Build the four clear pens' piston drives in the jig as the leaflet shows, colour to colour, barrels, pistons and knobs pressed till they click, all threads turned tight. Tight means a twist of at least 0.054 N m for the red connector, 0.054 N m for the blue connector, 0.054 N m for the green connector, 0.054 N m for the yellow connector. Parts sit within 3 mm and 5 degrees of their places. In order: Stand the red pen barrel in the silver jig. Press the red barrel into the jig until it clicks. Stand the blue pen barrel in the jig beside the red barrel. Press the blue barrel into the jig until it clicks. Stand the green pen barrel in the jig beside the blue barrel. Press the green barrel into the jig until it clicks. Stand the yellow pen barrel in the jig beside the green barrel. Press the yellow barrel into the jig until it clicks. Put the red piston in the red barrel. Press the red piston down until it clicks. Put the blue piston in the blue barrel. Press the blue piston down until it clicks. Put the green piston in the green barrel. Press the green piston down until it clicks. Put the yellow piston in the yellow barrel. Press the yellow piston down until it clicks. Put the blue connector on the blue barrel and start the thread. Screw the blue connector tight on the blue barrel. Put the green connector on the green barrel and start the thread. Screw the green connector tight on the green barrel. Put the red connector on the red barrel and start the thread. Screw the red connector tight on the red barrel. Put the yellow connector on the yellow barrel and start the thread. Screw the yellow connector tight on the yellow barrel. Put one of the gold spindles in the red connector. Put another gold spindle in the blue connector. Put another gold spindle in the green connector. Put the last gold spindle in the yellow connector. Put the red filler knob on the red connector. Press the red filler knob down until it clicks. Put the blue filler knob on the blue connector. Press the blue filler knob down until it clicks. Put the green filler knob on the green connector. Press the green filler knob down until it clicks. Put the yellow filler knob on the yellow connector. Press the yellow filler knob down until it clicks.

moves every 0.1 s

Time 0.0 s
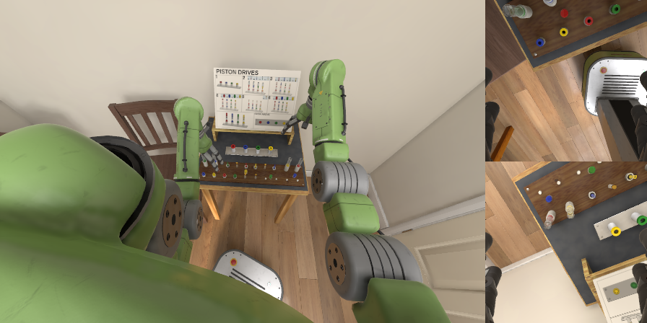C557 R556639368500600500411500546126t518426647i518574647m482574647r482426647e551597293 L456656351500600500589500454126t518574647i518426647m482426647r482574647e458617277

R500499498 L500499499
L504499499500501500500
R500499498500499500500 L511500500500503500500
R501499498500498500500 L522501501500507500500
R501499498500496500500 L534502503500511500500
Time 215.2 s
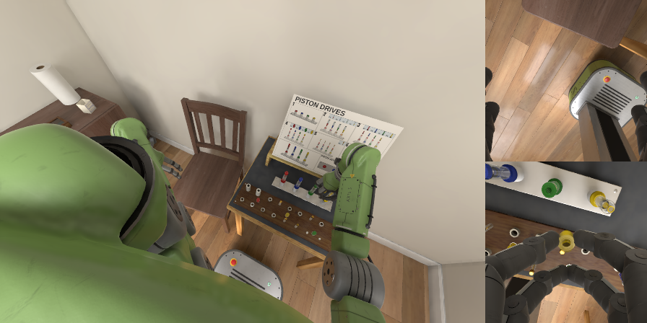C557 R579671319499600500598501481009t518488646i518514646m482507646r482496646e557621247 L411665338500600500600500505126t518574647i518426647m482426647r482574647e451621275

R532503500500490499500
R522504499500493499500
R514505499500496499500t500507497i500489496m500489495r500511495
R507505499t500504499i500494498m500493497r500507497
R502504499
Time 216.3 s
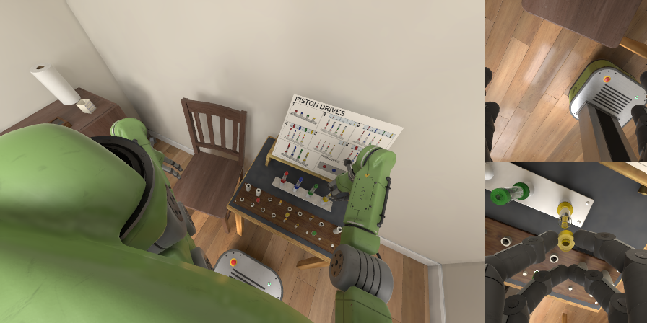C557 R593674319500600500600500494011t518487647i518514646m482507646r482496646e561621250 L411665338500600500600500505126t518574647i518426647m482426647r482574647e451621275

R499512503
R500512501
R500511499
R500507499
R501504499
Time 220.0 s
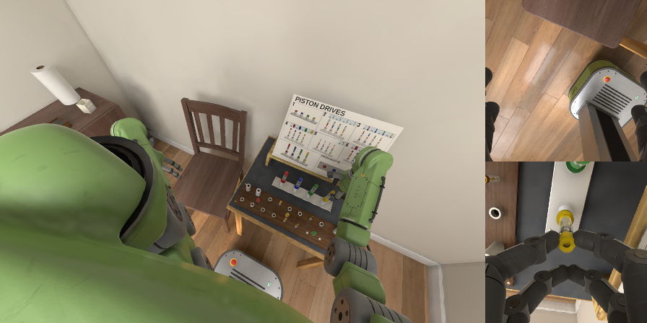C557 R597681323500600500537500593008t518488646i518513646m482507646r482496646e565635256 L411665338500600500600500505126t518574647i518426647m482426647r482574647e451621275

R496500492500556500500
R495500493500554500500
R495500494500545500500
R496500496500533500500t500511495i500483492m500483491r500516491
R498499498500518500500t500504499i500494498m500494498r500506498
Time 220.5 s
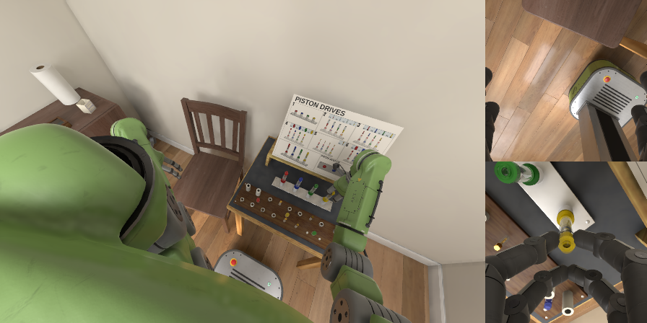C557 R595681321500600501592500539009t518488646i518513646m482507646r482496646e563638253 L411665338500600500600500505126t518574647i518426647m482426647r482574647e451621275

R500498499t500499500i500501500m500501500r500499500
Rt500499500i500501500m500501500r500499500
R500499499t500498500i500502500m500502500r500498500
R500499499500500500500t500498499m500502499r500498499
Rt500495500i500506500m500507500r500493500
Rt500494500i500506500m500509500r500488500
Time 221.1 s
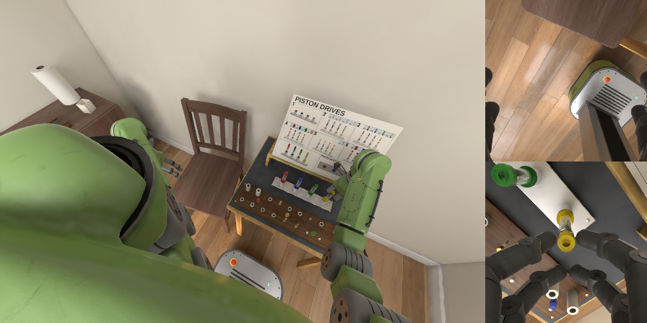C557 R595681321500600500593500537019t518483646i518518646m482512646r482491646e563638253 L411665338500600500600500505126t518574647i518426647m482426647r482574647e451621275

Rt500496500i500504500
R501499499500497500500t500499500i500500501m500505500
R503499500500482500500i500498500
R505499502500464500500r500498500
R505500504500451500500m500501500
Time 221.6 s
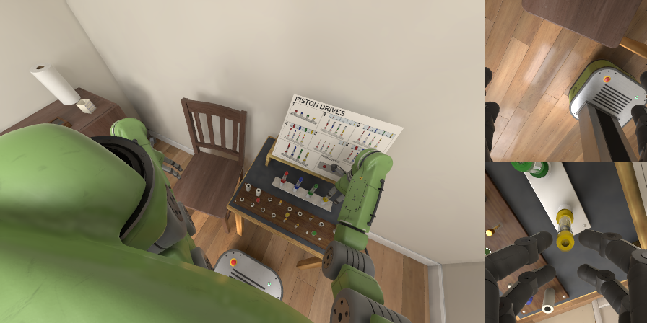C557 R596681321500600500580500560022t518481646i518519647m482518646r482482647e564637254 L411665338500600500600500505126t518574647i518426647m482426647r482574647e451621275

R505500505500444500500
R504499506500441500500
R503499507501441500500
R500499508501441500500
R498499508500441500500
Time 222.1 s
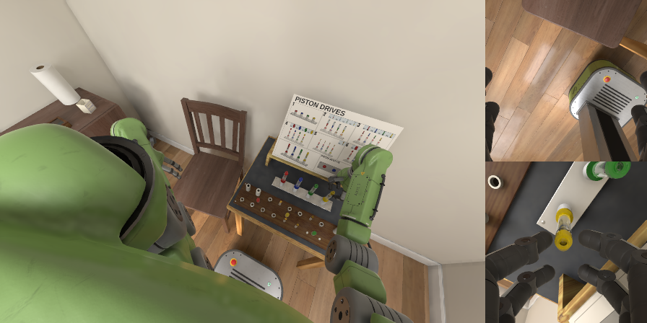C557 R597681326500600500476500597022t518481646i518519647m482519646r482481647e565634257 L411665338500600500600500505126t518574647i518426647m482426647r482574647e451621275

R497500507500441499500
R495499506501441500500
R493500504500441500500
R492499503500441500500
R491499501500440500500
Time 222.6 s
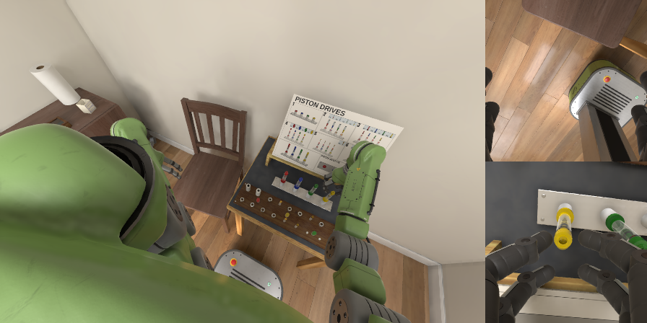C557 R594681329500600500406500534022t518481646i518519647m482519646r482481647e564631259 L411665338500600500600500505126t518574647i518426647m482426647r482574647e451621274

R492499500501441500500
R492500498501441500500
R492499496500441500500
R492500493500441499500
R494500492500441500500
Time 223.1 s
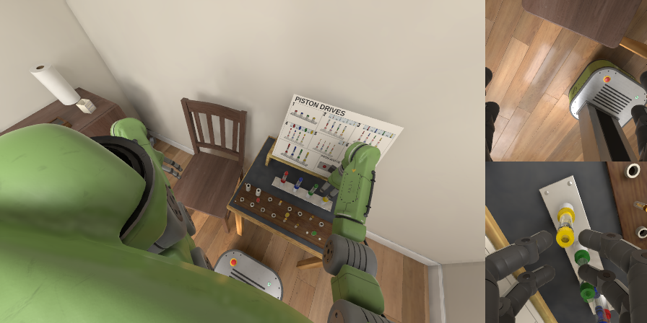C557 R590681327500600500435500424022t518481646i518519647m482519646r482481647e562630257 L411665338500600500600500505126t518574647i518426647m482426647r482574647e451621274

R496499491500440500500
R497499491501440500500
R499500490501441500500
R501499490500441500500
R503499490500441500500
